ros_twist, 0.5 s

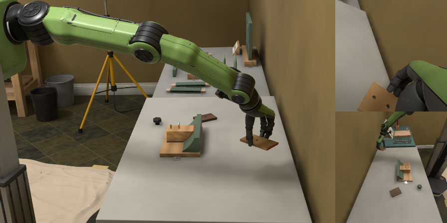R 218 -784 137, 0 1 -100, 86 -50 -1, 52, tips 15 11 124, 23 78 125, 6 78 125, -11 42 56. Base. Camera -1128 -934 771, 88 29 -37, 29 -96 -5

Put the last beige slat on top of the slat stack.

twist: {linear: {x: 0.198, y: 0.174, z: -0.031}, angular: {x: 0.03, y: -0.01, z: 0.51}}
gripper: {position: 0.037}
thumb: {thumb_x: 0.000, thumb_y: 0.000, thumb_z: 0.000}
index: {index_x: 0.000, index_y: 0.000, index_z: 0.000}
middle: {middle_x: 0.000, middle_y: 0.000, middle_z: 0.000}
ring: {ring_x: 0.000, ring_y: 0.000, ring_z: 0.000}
cmd_vel: {linear: {x: 0.000, y: 0.000}, angular: {z: 0.000}}
